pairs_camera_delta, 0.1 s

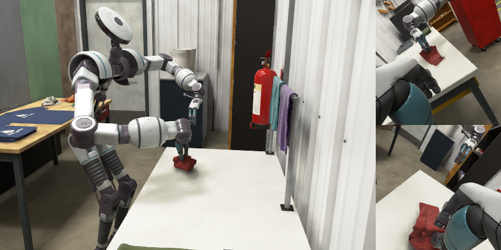R -31 172 1795, 2 91 42, 12 -42 90, 2, tips 22 49 151, 29 72 154, 5 72 154. L 34 -18 2293, -3 100 9, 12 -9 99, 76, tips 21 -10 153, 30 -106 155, 6 -106 154. Base. Camera 1502, 0 -97 -26

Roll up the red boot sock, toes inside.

R: position x=+0 y=-10 z=-3 rotation rx=+4.5 ry=+0.2 rz=-0.8 grip=-2 thumb thumb_x=+3 thumb_y=+28 thumb_z=-12 index index_x=+0 index_y=-22 index_z=-9 middle middle_x=+1 middle_y=-11 middle_z=-5 | L: position x=+0 y=+0 z=+0 grip=+1 thumb thumb_x=+0 thumb_y=+0 thumb_z=+0 index index_x=+0 index_y=+0 index_z=+0 middle middle_x=+0 middle_y=+1 middle_z=+0 | base forward=+0 left=+0 turn_left=+0.0
